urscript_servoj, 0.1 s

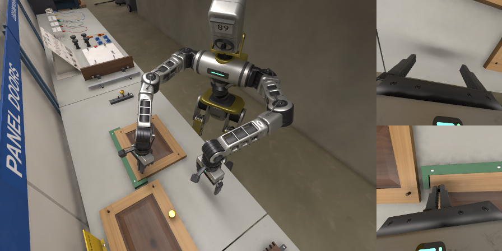R joints 90 9 -105 44 -91 70 -124, 642 -120 57, 25 -8 -97, -30 -95 0, 6. L joints 102 25 -113 65 -72 80 8, 565 180 113, 0 0 -100, -46 -89 0, 110. Torso joints 413. Base. Camera 915 278 825, -59 -33 -73, -50 87 1
servoj([1.5654, 0.1541, -1.8377, 0.7756, -1.5969, 1.2254, -2.1725]) # right
rq_move(240) # right
servoj([1.7855, 0.4343, -1.9662, 1.1265, -1.2594, 1.3880, 0.1464]) # left
rq_move(0) # left
set_torso([0.413])
set_base([0.000, 0.000, 0.0000])

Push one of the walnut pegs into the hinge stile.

servoj([1.5570, 0.1494, -1.8382, 0.7624, -1.5975, 1.2196, -2.1792]) # right
rq_move(254) # right
servoj([1.7849, 0.4332, -1.9662, 1.1244, -1.2592, 1.3883, 0.1454]) # left
